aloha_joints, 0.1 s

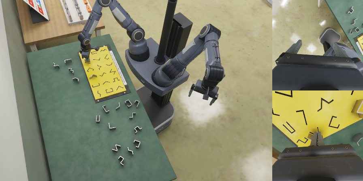R joints 16 29 -6 111 -28 37 -136, 400 -341 52, -1 0 -100, 67 74 -1, 2. L joints 12 -23 -26 89 -26 98 -16, 151 500 387, 0 0 -100, 47 -88 0, 110. Torso joints 578. Base. Camera 871 778 1457, -36 -41 -84, -80 60 6
[0.211, -0.406, -0.462, 1.550, -0.456, 1.709, -0.288, 1.00, 0.276, 0.504, -0.101, 1.939, -0.487, 0.637, -2.382, 0.02, 0.578, 0.000, 0.000, 0.000]

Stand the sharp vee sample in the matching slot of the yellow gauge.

[0.211, -0.406, -0.462, 1.551, -0.456, 1.708, -0.288, 1.00, 0.276, 0.511, -0.104, 1.940, -0.491, 0.627, -2.377, 0.00, 0.578, 0.000, 0.000, 0.000]
